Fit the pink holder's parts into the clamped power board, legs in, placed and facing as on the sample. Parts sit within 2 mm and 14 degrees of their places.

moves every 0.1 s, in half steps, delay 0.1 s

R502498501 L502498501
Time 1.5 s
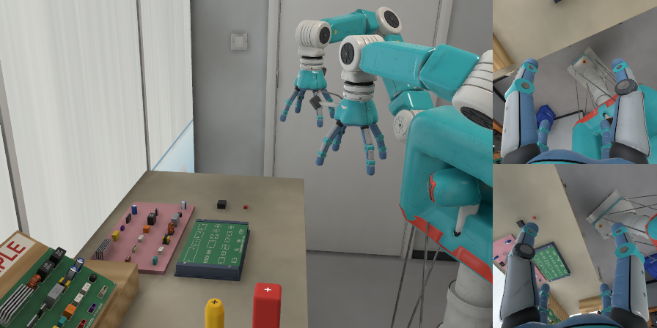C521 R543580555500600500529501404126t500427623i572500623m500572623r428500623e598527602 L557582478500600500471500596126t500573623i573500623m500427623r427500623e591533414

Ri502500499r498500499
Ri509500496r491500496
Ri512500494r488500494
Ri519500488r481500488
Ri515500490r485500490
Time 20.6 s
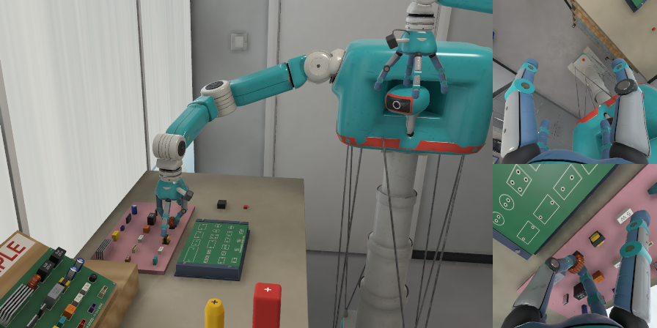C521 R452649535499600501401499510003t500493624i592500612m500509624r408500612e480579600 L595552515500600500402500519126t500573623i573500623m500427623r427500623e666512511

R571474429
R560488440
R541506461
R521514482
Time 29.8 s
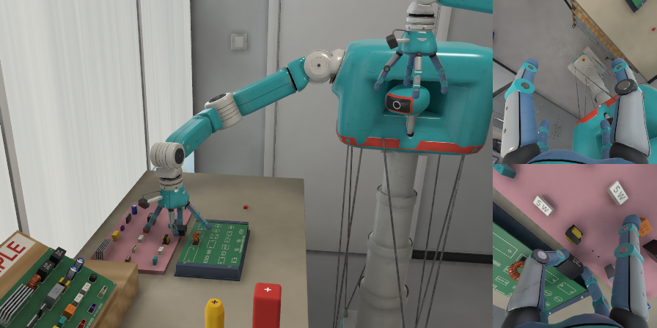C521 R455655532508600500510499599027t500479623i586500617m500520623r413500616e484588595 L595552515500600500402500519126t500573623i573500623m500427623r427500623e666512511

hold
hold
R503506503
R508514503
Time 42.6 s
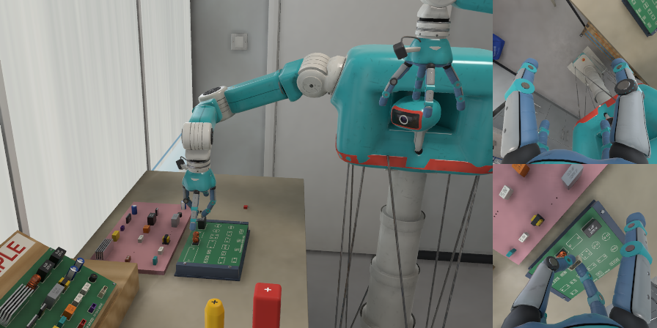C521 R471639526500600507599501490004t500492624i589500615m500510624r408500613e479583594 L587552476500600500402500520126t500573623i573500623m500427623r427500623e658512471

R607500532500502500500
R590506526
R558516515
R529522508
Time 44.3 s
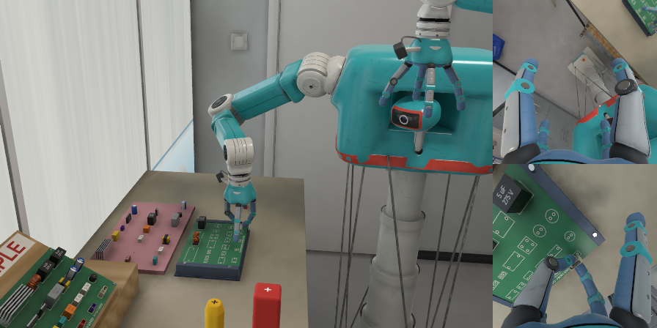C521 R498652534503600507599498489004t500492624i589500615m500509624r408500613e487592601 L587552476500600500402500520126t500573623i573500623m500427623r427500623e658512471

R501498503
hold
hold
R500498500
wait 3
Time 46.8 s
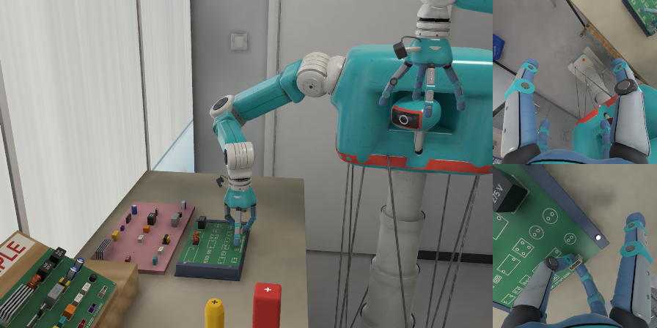C521 R498655534502600505599499490006t500491624i589500615m500510624r408500613e488593603 L587552476500600500402500520126t500573623i573500623m500427623r427500623e658512471

Rt500496500m500504500
Rt500498500i504500497m500502500r498500498
Rt500499500i506500496r497500497
R501496503t500497499i506500495m500502499r496500497
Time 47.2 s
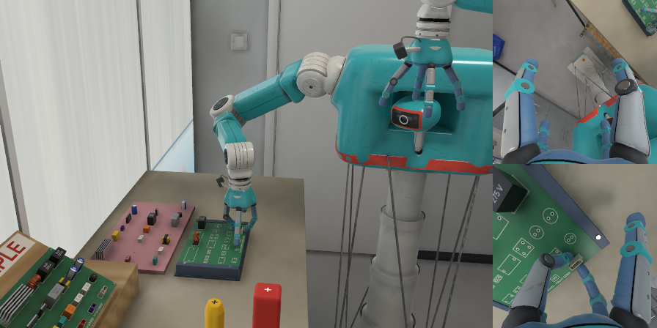C521 R498655533502600505599499490014t500487624i589500614m500514624r408500613e488593603 L587552476500600500402500520126t500573623i573500623m500427623r427500623e658512471

R501486503500498500500t500495499m500504499
R500476506500490500500i503500497
R497476516498468499500t500498500i503500497
R496482530497442501500i503500497r497500497
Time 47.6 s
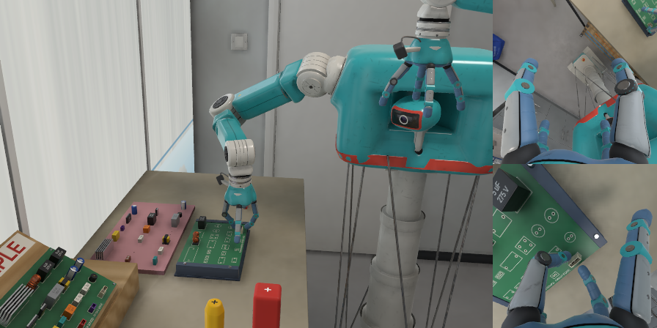C521 R498653534502600505600499491019t500483623i593500611m500516623r407500611e487591603 L587552476500600500402500520126t500573623i573500623m500427623r427500623e658512471

R494486542497420501500i502500498r497500497
R494490549496406499500
R493492551496400499500r498500498
R493496551496398499500i502500498
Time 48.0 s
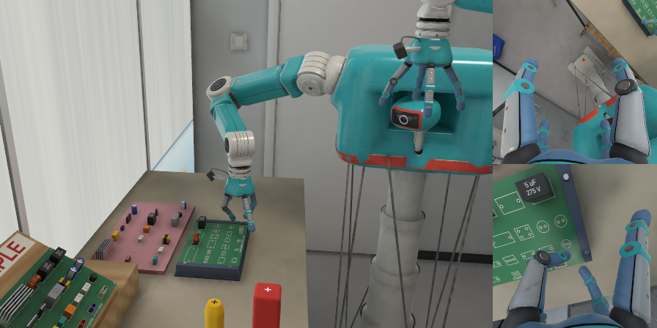C521 R497650541500600504592499538022t500482623i593500611m500518623r406500611e485577609 L587552476500600500402500520126t500573623i573500623m500427623r427500623e658512471

R494498549496404499500
R495500545496412499500i502500498
R496506537498428499500i504500496r498500498e498448506
R495510528498446499500e501472503
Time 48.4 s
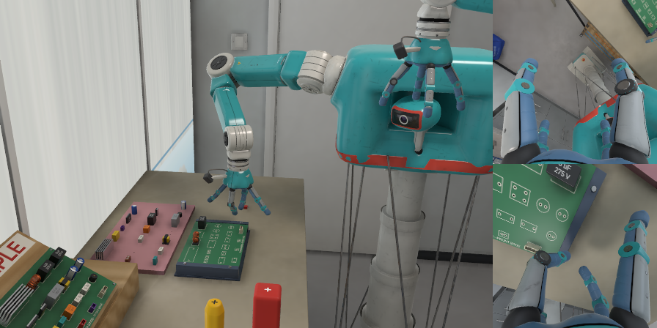C521 R496649551499600501543499590022t500482623i592500612m500518623r407500611e485561615 L587552476500600500402500520126t500573623i573500623m500427623r427500623e658512471

R497506514500470500500e504494508
R500500506500490500500r498500498
hold
Rr498500498
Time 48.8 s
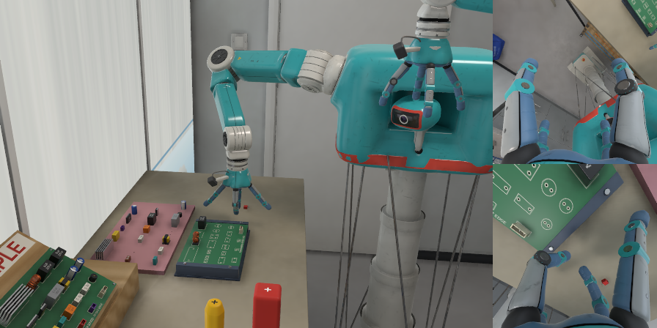C521 R495651556500600500510500599022t500482623i592500612m500518623r408500612e485557616 L587552476500600500402500520126t500573623i573500623m500427623r427500623e658512471

Rr498500498 B499500500
R500498500 B491500500
B477500500
B463500500
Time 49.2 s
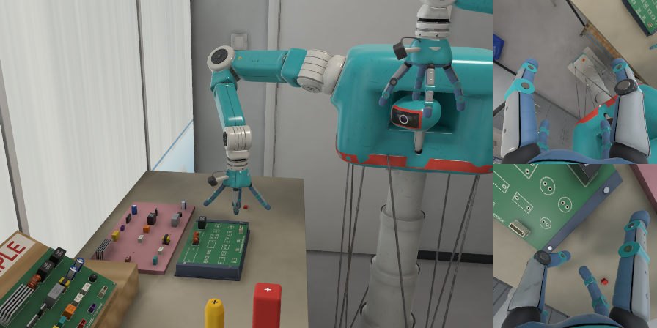C521 R495651557500600500510500599022t500482623i592500612m500518623r409500613e485557618 L587552476500600500402500520126t500573623i573500623m500427623r427500623e659512473

Rr496500497 B453500500
B451500500
B455500500
Rr497500497 B465500500
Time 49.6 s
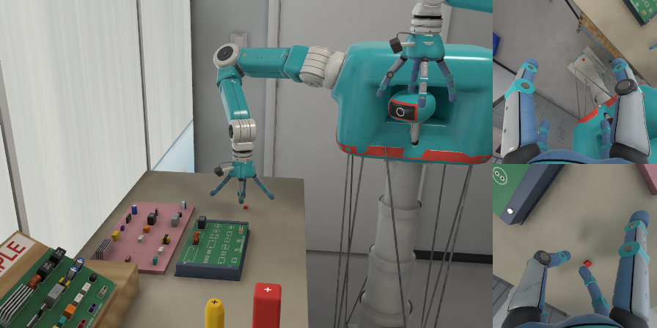C521 R498651574500600500510500599022t500482623i592500612m500518623r409500613e489557636 L591552494500600500402500520126t500573623i573500623m500427623r427500623e662512491

Rr497500497 B480500500
Rr497500497
hold
hold
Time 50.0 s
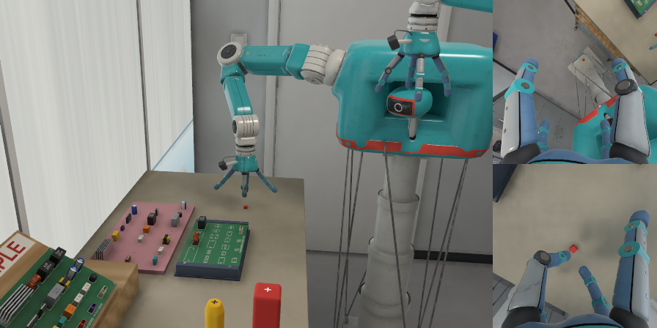C521 R501651586500600500510500599022t500482623i592500612m500518623r407500612e491557645 L593552506500600499402500520126t500573623i573500623m500427623r427500623e664512500

hold
hold
hold
hold
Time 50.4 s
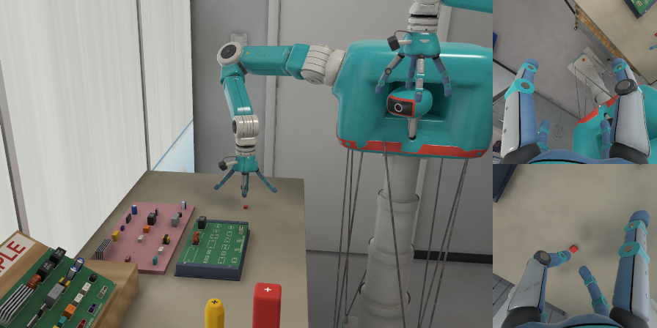C521 R501651586500600500510500599022t500482623i592500612m500518623r407500611e491557645 L593552506500600500402500520126t500573623i573500623m500427623r427500623e664512500

hold
hold
hold
hold
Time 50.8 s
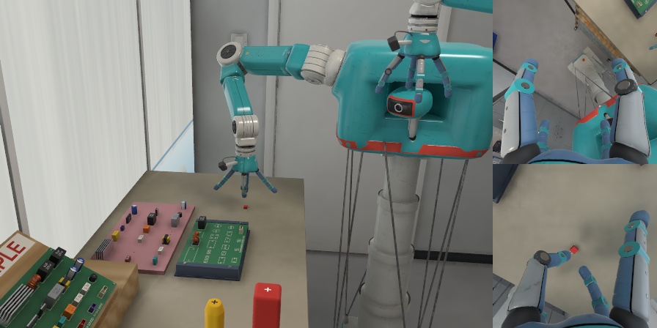C521 R501651586500600500510500599022t500482623i592500612m500518623r407500611e491557645 L593552505500600500402500520126t500573623i573500623m500427623r427500623e664512500

hold
hold
hold
hold
R499536502
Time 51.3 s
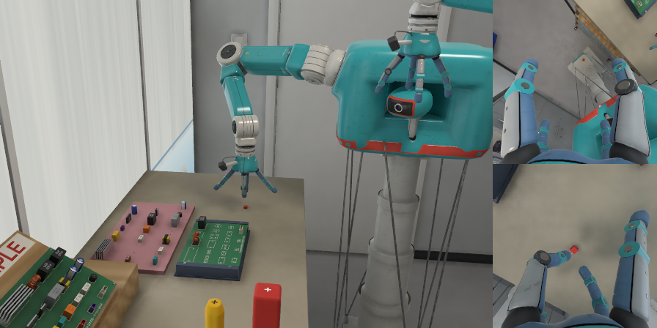C521 R501651585500600500510500599022t500482623i592500612m500518623r407500611e491557645 L593552505500600500402500520126t500573623i573500623m500427623r427500623e664512500

R499570502
R498558499
R500524500
R502508501
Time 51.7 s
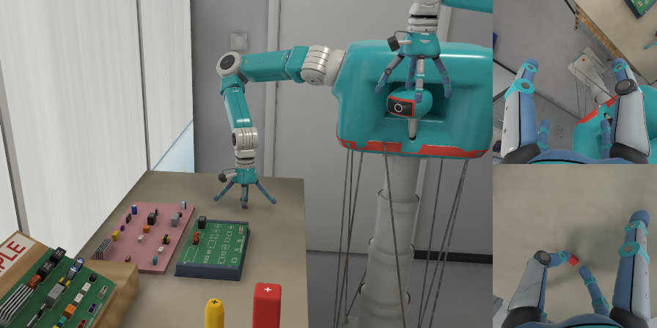C521 R500662585500600500510500599022t500482623i592500612m500518623r407500611e491566644 L593552505500600500402500520126t500573623i573500623m500427623r427500623e664512500

R502506501
R499502502
hold
hold
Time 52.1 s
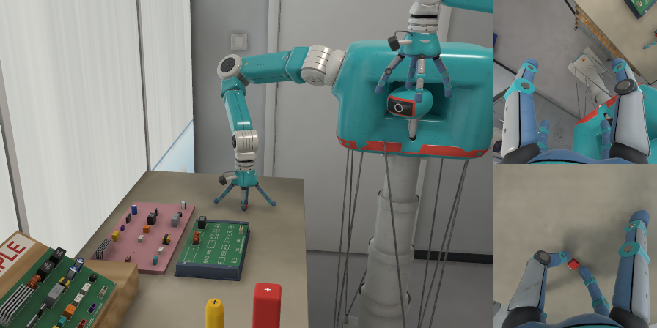C521 R500663585500600500510500599022t500483623i592500612m500518623r407500611e491567644 L593552505500600500402500520126t500573623i573500623m500427623r427500623e664512500

Rm500500501
hold
Rt500499501
R499502502
hold
Rt500504500m500496500
Rt500505500m500495500
R499500504t500505500
Rt500505500m500495500
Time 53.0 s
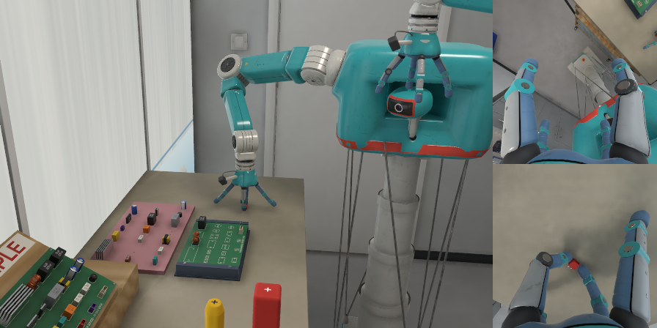C521 R500663585500600500510500599015t500486623i592500612m500515623r407500611e491567644 L593552505500600500402500520126t500573623i573500623m500427623r427500623e664512500

Rt500505500m500495500
Rt500505500m500495500
Rt500503498m500496498r498500498
Rt500503497i502500498m500495496r499500500
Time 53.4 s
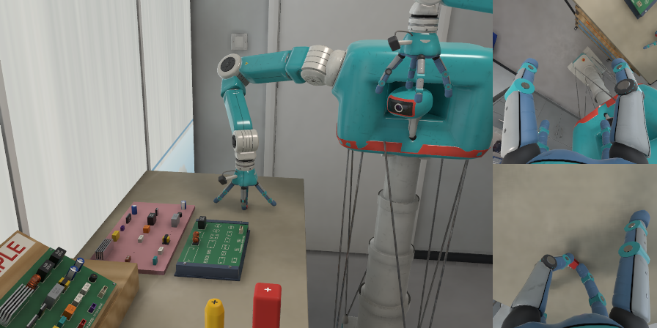C521 R500663585500600500510500599010t500489624i592500612m500512624r407500611e491567644 L593552505500600500402500520126t500573623i573500623m500427623r427500623e664512500

Ri501500500r501500501
Rm500495497r501500501
R499490502i499500500r502500502
R499478497
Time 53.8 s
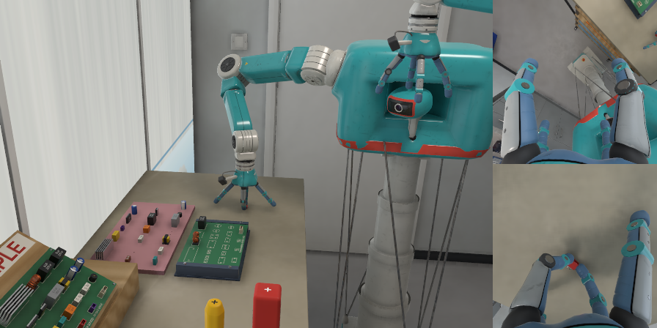C521 R500663586500600500510500599010t500489623i592500612m500512622r407500612e491567644 L593552505500600500402500520126t500573623i573500623m500427623r427500623e664512500

R491466476i496500503m500496499
R484458452
R471458423
R462462401
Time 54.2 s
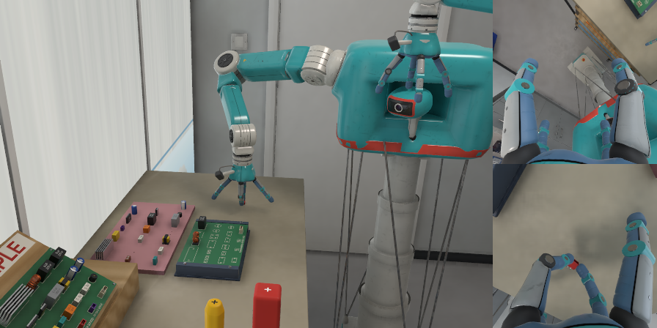C521 R498656578500600500510500599010t500489623i588500615m500512623r409500613e489564641 L593552505500600500402500520126t500573623i573500623m500427623r427500623e664512500

R458466388
R455470383
R456474382
R456478380
